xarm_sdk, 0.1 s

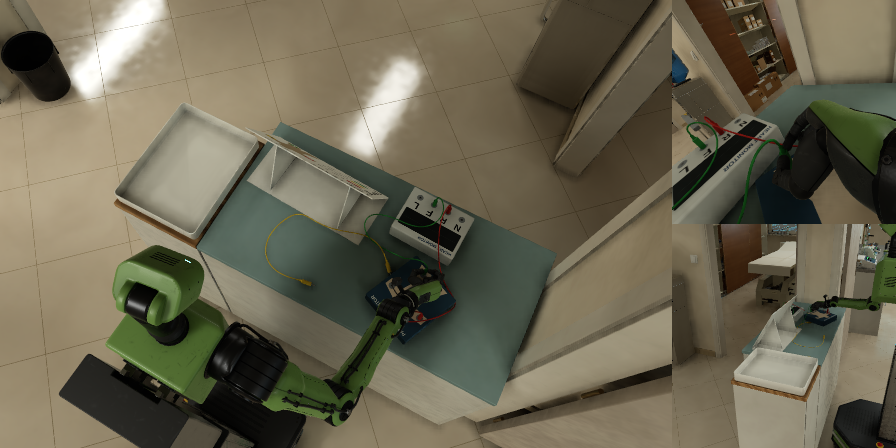R 598 -374 905, 73 35 -59, 42 -91 -1, 2, tips 18 34 106, 19 57 108, 7 45 65, -10 42 58. Base. Camera -32 -364 2526, 35 16 -92, 49 -87 3
arm.set_servo_cartesian([598.2, -374.0, 904.6, -179.3, -54.1, 24.5])
arm.set_gripper_position(16)
arm.move_thumb(17.8, 34.3, 105.9)
arm.move_index(19.0, 57.4, 108.1)
arm.move_middle(6.8, 44.7, 64.8)
arm.move_ring(-9.8, 42.2, 57.5)
base.move(0.0, 0.0, 0.0)

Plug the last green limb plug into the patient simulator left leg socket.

arm.set_servo_cartesian([597.9, -373.3, 902.7, -179.5, -54.0, 24.5])
arm.set_gripper_position(0)
arm.move_thumb(18.4, 37.6, 104.2)
arm.move_index(19.4, 54.4, 106.3)
arm.move_middle(6.8, 44.7, 64.9)
arm.move_ring(-9.8, 41.5, 57.3)
